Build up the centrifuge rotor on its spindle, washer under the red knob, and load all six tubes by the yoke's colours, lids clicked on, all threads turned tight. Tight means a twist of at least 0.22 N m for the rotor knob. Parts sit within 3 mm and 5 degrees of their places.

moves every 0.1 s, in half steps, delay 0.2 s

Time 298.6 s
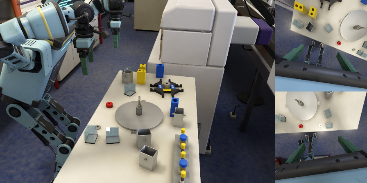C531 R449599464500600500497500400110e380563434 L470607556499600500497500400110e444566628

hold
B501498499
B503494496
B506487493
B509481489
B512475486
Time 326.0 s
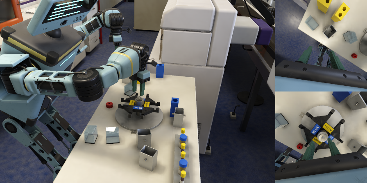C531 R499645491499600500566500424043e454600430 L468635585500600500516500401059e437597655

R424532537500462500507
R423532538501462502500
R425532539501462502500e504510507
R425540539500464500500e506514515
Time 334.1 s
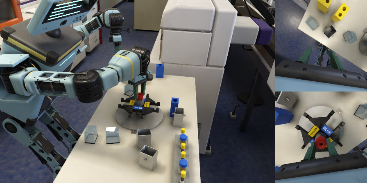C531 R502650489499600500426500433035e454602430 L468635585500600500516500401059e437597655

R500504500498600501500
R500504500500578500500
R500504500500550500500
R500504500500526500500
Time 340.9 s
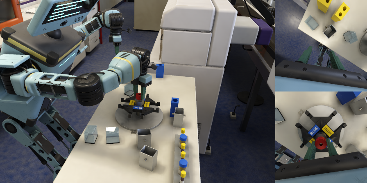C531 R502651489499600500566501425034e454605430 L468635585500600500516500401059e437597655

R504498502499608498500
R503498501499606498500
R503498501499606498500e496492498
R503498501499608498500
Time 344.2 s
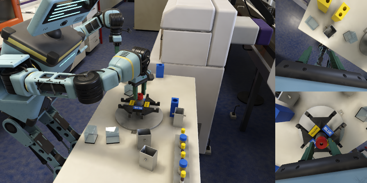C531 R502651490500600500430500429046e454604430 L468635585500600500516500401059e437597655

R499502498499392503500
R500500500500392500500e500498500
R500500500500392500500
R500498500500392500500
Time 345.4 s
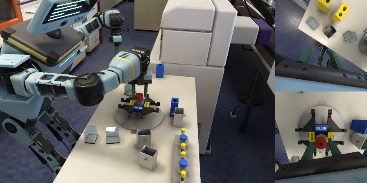C531 R502651489499600500599501514046e454606430 L468635585500600500516500401059e437597655

R500500500501392502500
R500500500500392500500e501498502
R500500500500392500500
R500500500500392500500
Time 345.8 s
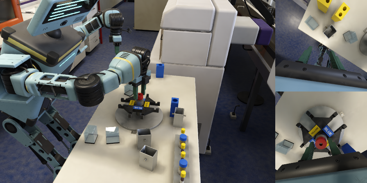C531 R502651489499600500567501575046e454606431 L468635585500600500516500401059e437597655

R500500500500392500500
R500500500500392500500e500498500
R500500500500406500500
R500502500500434500500
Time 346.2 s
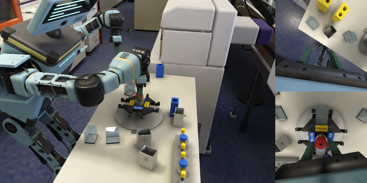C531 R502651489499600500493500600046e454607431 L468635585500600500516500401059e437597655

R500504500500464500500
R500502500500486500500
hold
hold
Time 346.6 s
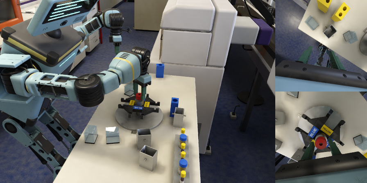C531 R502651489499600500437500578046e455607431 L468635585499600500516500401059e437597655

R500500500500500500479
hold
hold
hold
hold
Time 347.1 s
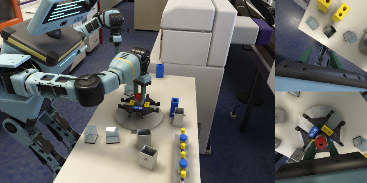C531 R502651489499600500436500577035e455607431 L468635585500600500516500401059e437597655

hold
R500500500501524502500
R498500501500568500500e500496500
R498500501500600500500
R498500501500610500500
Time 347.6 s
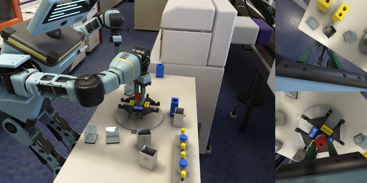C531 R502651489499600500447500585034e455607431 L468635585500600500516500401059e437597655

R498500501500610500500e500496500
R499500503500610500500
R499500503500612500500
R499500503500612500500e500496500
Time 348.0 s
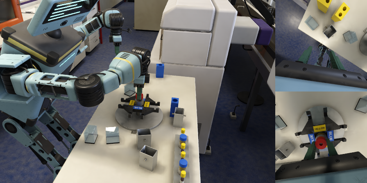C531 R502651489499600500514500599034e454606431 L468635585499600500516500401059e437597655

R499500503500610500500
R499500503500610500500
R499500503500610500500e500496500
R499500503500612500500
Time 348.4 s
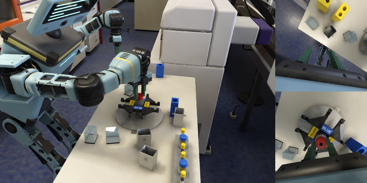C531 R502651489499600501587501549034e454606430 L468635585499600500516500401059e437597655

R499500503500612500500
R499500503498610501500e502498503
R501500502498610501500
R501500502500610500500e502492503
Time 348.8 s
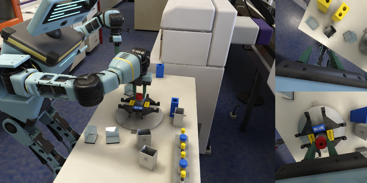C531 R502651489499600501595501470034e454606430 L468635585500600500516500401059e437597655

R501498502500612500500
R501498502500612500500
R501498502500612500500
R501498502500610500500e498490501
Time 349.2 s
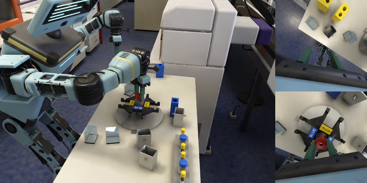C531 R502651489499600500543501410034e454605430 L468635585500600500516500401059e437598655

R501498502500610500500
R501498502500612500500
R501498502498612501500
R501498502498610501500e502494503
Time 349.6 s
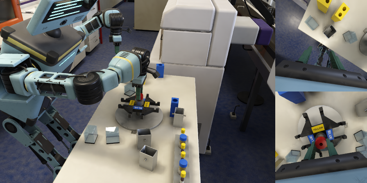C531 R502651489499600500464500407034e454604430 L468635585500600500516500401059e437597655

R501498502498610501500
R500498500498610501500
R500498500498610501500e499490503
R500498500498612501500
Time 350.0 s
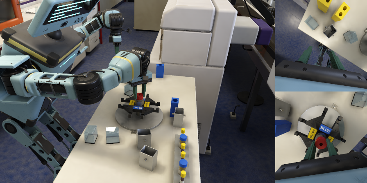C531 R502651489499600500407500463034e454603430 L468635585499600500516500401059e437598655

R500498500498596501500
R500498500498566501500e499490503
R500498500498538501500
hold
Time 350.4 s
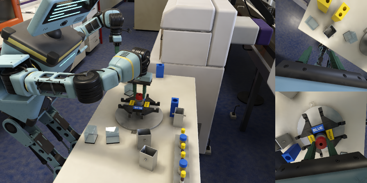C531 R502651489499600500406499534034e454603430 L468635585499600500516500401059e437597655

hold
hold
R500498500500500500512
hold
hold
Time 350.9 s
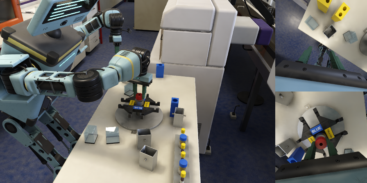C531 R502651489499600500410499544034e454601430 L468635585499600500516500401059e437597655

hold
R500500500498476501500
R500500500500432500500e501498502
R500500500501400502500
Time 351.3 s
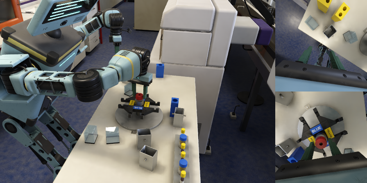C531 R502651489499600500410499544046e454601430 L468635585500600500516500401059e437597655

R499500498500390500500
R500502500500388500500e499502498
R500502500500388500500
R500500500500388500500
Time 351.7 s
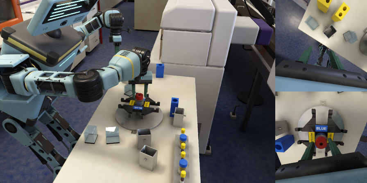C531 R502651489499600500401499483046e454602430 L468635585499600500516500401059e437597655

R500500500501390502500
R500500500501388502500e499500498
R500500500500388500500
R500500500500388500500
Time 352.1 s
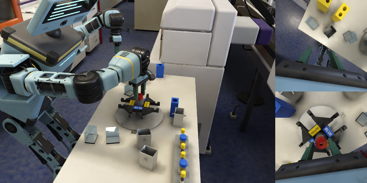C531 R502651489500600500438500422046e454603430 L468635585500600500516500401059e437597655

R500500500500390500500
R500500500500388500500
R500500500500388500500e500500500
R500500500500390500500
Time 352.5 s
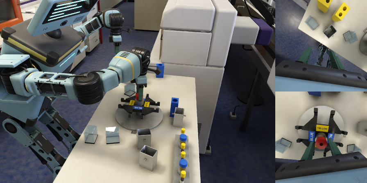C531 R502651489499600500525500403046e454604430 L468635585500600500516500401059e437597655

R500500500500390500500
R500500500500388500500e500502500
R500500500500388500500
R500500500500388500500
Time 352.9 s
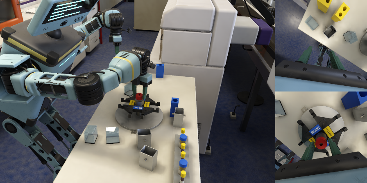C531 R502651489499600500588501452046e454605430 L468635585500600500516500401059e437597655

R500500500500390500500e501500502
R500500500500388500500
R500498500500388500500
R498502501501388502500
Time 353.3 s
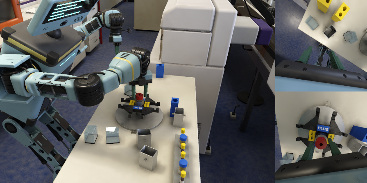C531 R502651489499600500598501522046e454605430 L468635585500600500516500401059e437597655

R501500502500388500500e501498502
R500500500500390500500
R500498500500390500500
R500500500500388500500e500500500
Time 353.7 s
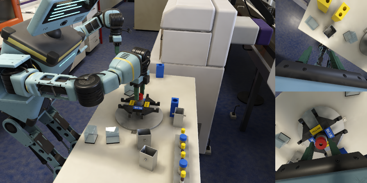C531 R502651489499600500541500591046e454606430 L468635585499600500516500401059e437597655

R500500500500388500500
R500500500500404500500
R500502500501434502500
R500502500500464500500
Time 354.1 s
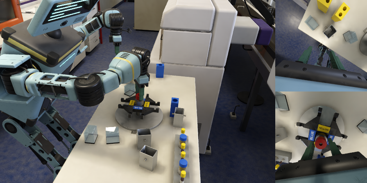C531 R502651489499600500461500592046e454606431 L468635585499600500516500401059e437597655

R500502500500486500500
hold
R500500500500500500500
R500500500500500500479
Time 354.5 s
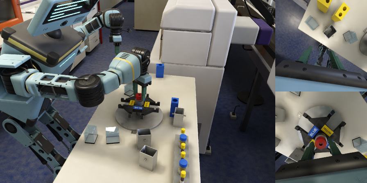C531 R502651489499600500434500575046e455607431 L468635585500600500516500401059e437597655

hold
hold
hold
R500500500500524500500
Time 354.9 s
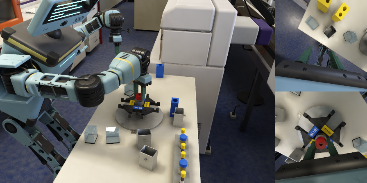C531 R502651489499600500433500575035e455607431 L468635585500600500516500401059e437597655

R500500500500568500500e500494500
R498500501500600500500
R498500501500610500500
R498500501500610500500e500496500
